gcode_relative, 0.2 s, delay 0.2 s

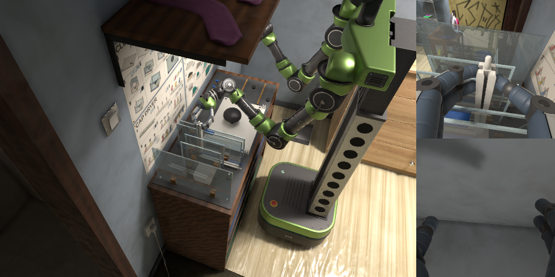R 611 -468 1054, 72 -64 -27, 20 -17 96, 123, tips 0 -71 145, 12 69 146, -12 69 146. L 575 325 1048, -7 95 -30, 100 7 0, 16, tips 0 17 145, 12 -16 146, -12 -16 146. Base. Camera 185 1222 2105, 23 -60 -76, -93 -36 0

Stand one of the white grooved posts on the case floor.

T1 G91 G1 X0.0 Y0.0 Z0.0 A0.0 B0.0 C0.0 S122.4
T2 G91 G1 X0.4 Y0.4 Z0.1 A0.1 B0.0 C-0.4 S0.9
